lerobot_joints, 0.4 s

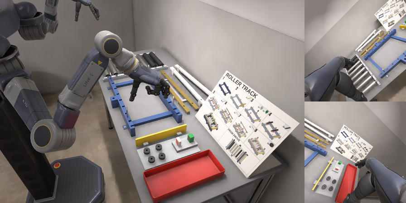R joints 53 73 -44 92 54 -99 17, 543 -328 361, 0 0 -100, 100 0 0, 96, tips 15 -12 123, 23 106 124, 6 106 125, -10 40 66, -22 39 59. L joints 86 80 -29 112 89 -115 17, 332 388 439, 0 0 -100, -100 0 0, 96, tips 15 12 123, 21 -106 124, 4 -106 125, -13 -107 122, -28 -104 102. Torso joints 639. Base. Camera 429 -908 794, 17 77 -61, 98 -22 -1
{"right_j1.pos": 52.5, "right_j2.pos": 72.5, "right_j3.pos": -44.2, "right_j4.pos": 92.2, "right_j5.pos": 53.8, "right_j6.pos": -99.0, "right_j7.pos": 16.6, "right_grip.pos": 100, "right_thumb_x.pos": 15.1, "right_thumb_y.pos": -12.3, "right_thumb_z.pos": 123.0, "right_index_x.pos": 23.3, "right_index_y.pos": 105.5, "right_index_z.pos": 124.3, "right_middle_x.pos": 6.1, "right_middle_y.pos": 106.3, "right_middle_z.pos": 125.3, "right_ring_x.pos": -9.8, "right_ring_y.pos": 39.9, "right_ring_z.pos": 66.2, "right_little_x.pos": -21.7, "right_little_y.pos": 39.2, "right_little_z.pos": 59.4, "left_j1.pos": 85.9, "left_j2.pos": 80.5, "left_j3.pos": -29.1, "left_j4.pos": 112.0, "left_j5.pos": 89.1, "left_j6.pos": -115.3, "left_j7.pos": 17.3, "left_grip.pos": 100, "left_thumb_x.pos": 15.0, "left_thumb_y.pos": 12.0, "left_thumb_z.pos": 123.1, "left_index_x.pos": 21.1, "left_index_y.pos": -105.6, "left_index_z.pos": 124.2, "left_middle_x.pos": 4.0, "left_middle_y.pos": -106.2, "left_middle_z.pos": 125.3, "left_ring_x.pos": -12.6, "left_ring_y.pos": -106.9, "left_ring_z.pos": 121.5, "left_little_x.pos": -28.2, "left_little_y.pos": -104.4, "left_little_z.pos": 102.2, "t1.pos": 638.8, "forward.pos": 0.0, "left.pos": 0.0, "turn_left.pos": 0.0}

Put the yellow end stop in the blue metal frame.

{"right_j1.pos": 52.7, "right_j2.pos": 72.4, "right_j3.pos": -44.1, "right_j4.pos": 92.4, "right_j5.pos": 53.9, "right_j6.pos": -99.1, "right_j7.pos": 16.5, "right_grip.pos": 100, "right_thumb_x.pos": 14.9, "right_thumb_y.pos": -12.0, "right_thumb_z.pos": 123.1, "right_index_x.pos": 23.1, "right_index_y.pos": 105.6, "right_index_z.pos": 124.3, "right_middle_x.pos": 5.9, "right_middle_y.pos": 106.3, "right_middle_z.pos": 125.3, "right_ring_x.pos": -9.8, "right_ring_y.pos": 40.1, "right_ring_z.pos": 66.4, "right_little_x.pos": -21.5, "right_little_y.pos": 39.2, "right_little_z.pos": 59.3, "left_j1.pos": 86.0, "left_j2.pos": 80.6, "left_j3.pos": -28.9, "left_j4.pos": 112.2, "left_j5.pos": 89.3, "left_j6.pos": -115.4, "left_j7.pos": 17.5, "left_grip.pos": 100, "left_thumb_x.pos": 15.0, "left_thumb_y.pos": 12.0, "left_thumb_z.pos": 123.1, "left_index_x.pos": 21.1, "left_index_y.pos": -105.6, "left_index_z.pos": 124.2, "left_middle_x.pos": 4.0, "left_middle_y.pos": -106.2, "left_middle_z.pos": 125.3, "left_ring_x.pos": -12.6, "left_ring_y.pos": -106.9, "left_ring_z.pos": 121.5, "left_little_x.pos": -28.2, "left_little_y.pos": -104.4, "left_little_z.pos": 102.2, "t1.pos": 638.8, "forward.pos": 89.4, "left.pos": 79.2, "turn_left.pos": 3.8}
